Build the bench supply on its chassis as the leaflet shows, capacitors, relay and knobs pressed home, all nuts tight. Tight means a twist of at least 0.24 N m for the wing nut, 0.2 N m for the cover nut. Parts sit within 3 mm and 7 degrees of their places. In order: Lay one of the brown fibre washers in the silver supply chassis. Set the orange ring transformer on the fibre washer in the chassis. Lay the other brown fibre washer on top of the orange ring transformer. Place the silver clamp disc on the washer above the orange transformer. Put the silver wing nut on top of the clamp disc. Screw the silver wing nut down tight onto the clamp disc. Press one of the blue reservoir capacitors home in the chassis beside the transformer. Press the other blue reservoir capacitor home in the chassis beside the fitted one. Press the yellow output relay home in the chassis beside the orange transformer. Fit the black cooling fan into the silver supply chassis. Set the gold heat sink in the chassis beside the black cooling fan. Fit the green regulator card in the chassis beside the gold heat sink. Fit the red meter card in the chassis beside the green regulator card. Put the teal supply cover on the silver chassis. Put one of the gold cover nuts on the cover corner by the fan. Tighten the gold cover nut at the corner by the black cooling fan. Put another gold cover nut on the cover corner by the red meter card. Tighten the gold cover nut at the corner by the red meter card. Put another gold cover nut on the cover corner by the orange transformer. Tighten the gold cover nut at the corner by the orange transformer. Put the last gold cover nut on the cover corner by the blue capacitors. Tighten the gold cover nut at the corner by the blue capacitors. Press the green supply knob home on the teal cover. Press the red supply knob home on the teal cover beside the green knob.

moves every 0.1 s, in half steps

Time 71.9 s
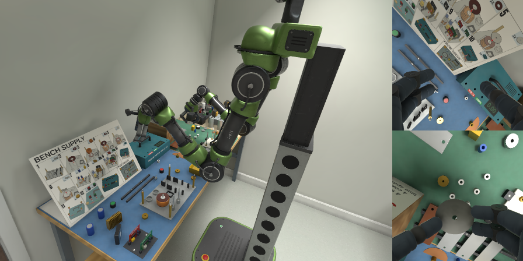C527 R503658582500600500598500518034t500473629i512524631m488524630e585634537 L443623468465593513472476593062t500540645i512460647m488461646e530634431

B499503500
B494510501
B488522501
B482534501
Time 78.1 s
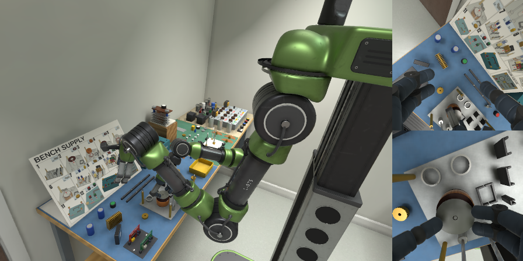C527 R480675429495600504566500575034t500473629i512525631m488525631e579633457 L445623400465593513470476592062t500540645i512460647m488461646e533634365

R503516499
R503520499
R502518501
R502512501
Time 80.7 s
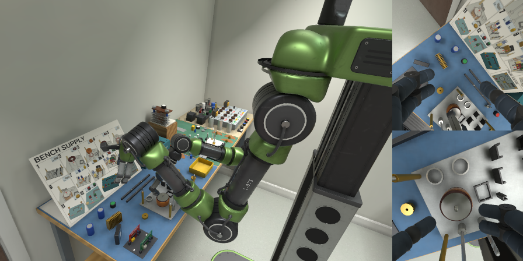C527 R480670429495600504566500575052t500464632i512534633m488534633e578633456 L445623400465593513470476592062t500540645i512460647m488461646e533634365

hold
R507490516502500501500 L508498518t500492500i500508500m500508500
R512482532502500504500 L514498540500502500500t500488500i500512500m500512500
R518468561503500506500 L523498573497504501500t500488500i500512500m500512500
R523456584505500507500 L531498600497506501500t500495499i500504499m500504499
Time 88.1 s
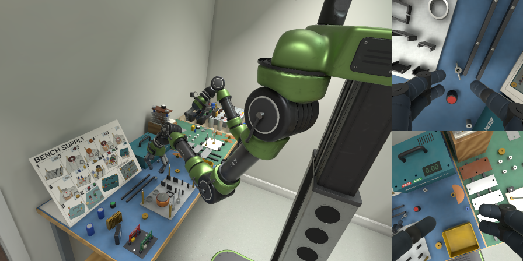C527 R504623521468593520566506575052t500464632i512534633m488534633e580631480 L465671469500600500402500520034t500526645i512475647m488475647e530627394

L499536497500496500500
L499552497
L499556497500496500500
L501548498
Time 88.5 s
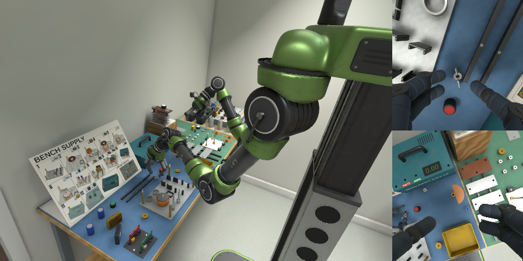C527 R504623521468593520566506575052t500464632i512534633m488534633e580631480 L465679469500600500402500518034t500526645i512475647m488475647e530627394

L501536498502498501500
L501520498
hold
hold
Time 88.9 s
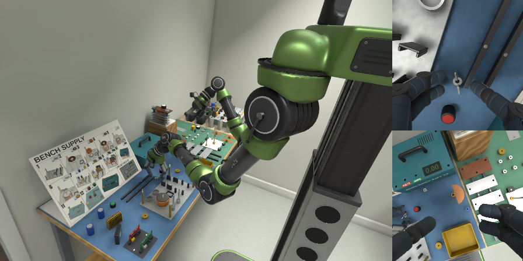C527 R504623521468593520566506575052t500464632i512534633m488534633e580631480 L465682469500600500402500517034t500526645i512475647m488475647e531627394

hold
L501500498
hold
Lt500495500i500505500m500505500
hold
Lt500495500i500506500m500505500
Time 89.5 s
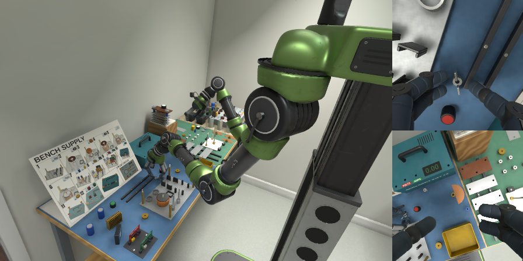C527 R504623521468593520566506575052t500464632i512534633m488534633e580631480 L465683469500600500401500517026t500522645i512479647m488479647e531627394

Lt500495500i500506500m500506500
Lt500495500i500506500m500505500
Lt500498500i500506500m500506500
Lt500501500i500506500m500506500
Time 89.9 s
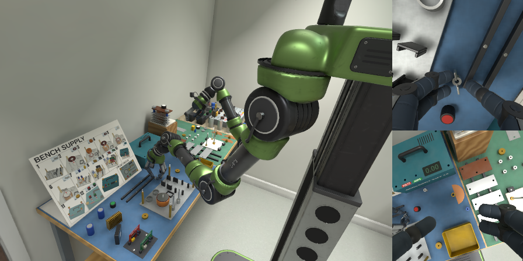C527 R504623521468593520566506575052t500464632i512534633m488534633e580631480 L464683469500600500402500517017t500520646i512486647m488485647e531627394

Li500506500m500506500
Lt500501500i500506500m500506500
Li500506500m500506500
Li500506500m500506500
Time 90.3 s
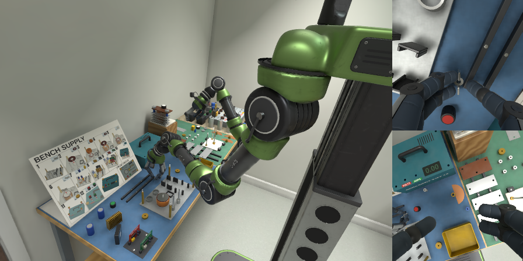C527 R504623521468593520566506575052t500464632i512534633m488534633e580631480 L465683469500600500402500517011t500521646i512493647m488492647e531627394

Lt500498499i500502499m500502499
Lt500494498i500503498m500503498
Lt500497500i500501500m500502500
Lt500497499i500503499m500503499
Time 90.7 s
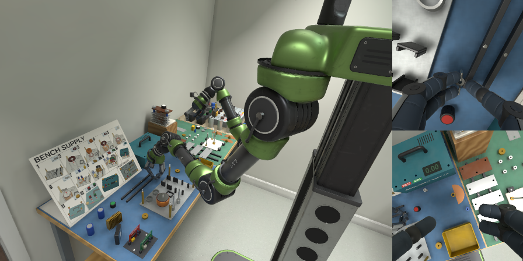C527 R504623521468593520566506575052t500464632i512534633m488534633e580631480 L464683469500600500402500517007t500519646i512495646m488495646e531627394

Lt500496498i500503499m500503499
Li500503499
Lt500496499
Lm500501500
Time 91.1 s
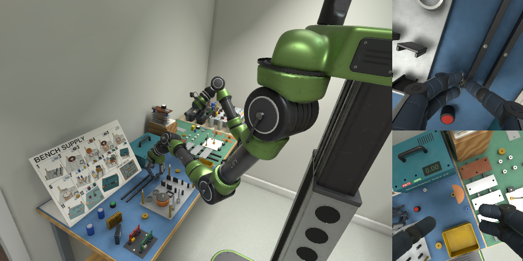C527 R504623521468593520566506575052t500464632i512534633m488534633e580631480 L464683469500600500402500517005t500520645i512498645m488497645e531627394

Lt500496499
hold
hold
hold
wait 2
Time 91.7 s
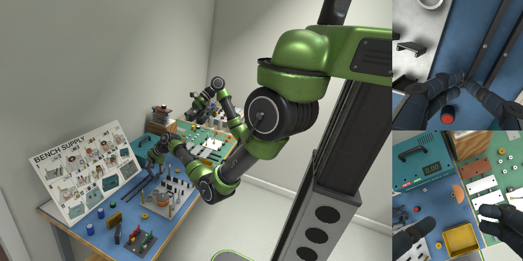C527 R504623521468593520566506575052t500464632i512534633m488534633e580631480 L464683469500600500402500517005t500520645i512498645m488497645e531627394

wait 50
Lt500497499i500497500m500497500
Lt500501500i500489501m500489501
Lt500504500i500481501m500482501
Lt500504500i500482501m500483501
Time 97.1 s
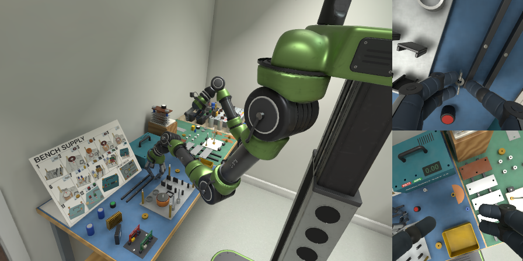C527 R504623521468593520566506575052t500464632i512534633m488534633e580631480 L465683469500600500402500517011t500520645i512493646m488492646e531627394

Lt500504500
Lt500502500
hold
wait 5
L501496498
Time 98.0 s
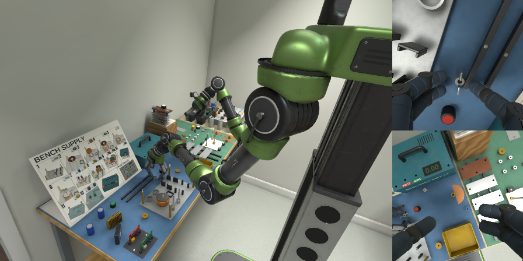C527 R504623521468593520566506575052t500464632i512534633m488534633e580631480 L465683469500600500401500517030t500524645i512477647m488477647e531627394

hold
L501494498
hold
hold
